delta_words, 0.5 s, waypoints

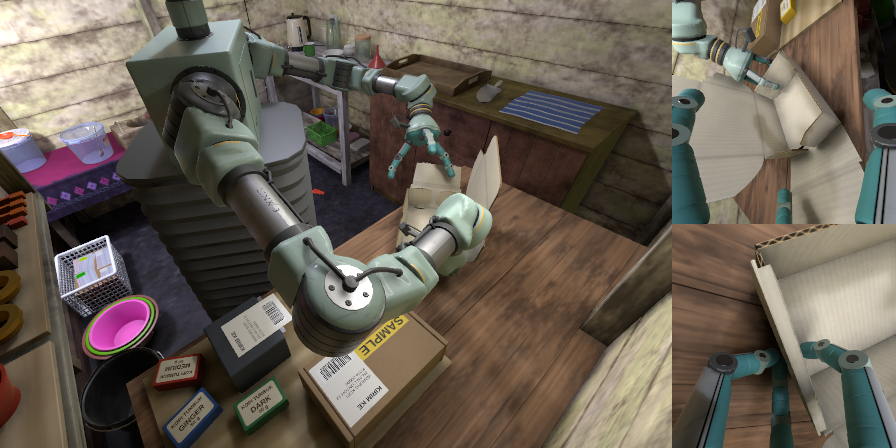R 191 591 467, 3 94 34, 90 -17 39, 15, tips 0 -14 143, 24 14 145, -3 -4 143. L 204 480 709, -4 53 -85, -85 42 30, 142, tips 0 95 138, 83 -48 138, -82 -47 138. Base. Camera 1435, -4 68 73, 100 6 0

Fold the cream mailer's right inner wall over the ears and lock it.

R right 0 tipaway 0 open 4t500494502i500500500m501508501 L right 0t500500500i500500499m500500500 B500500500
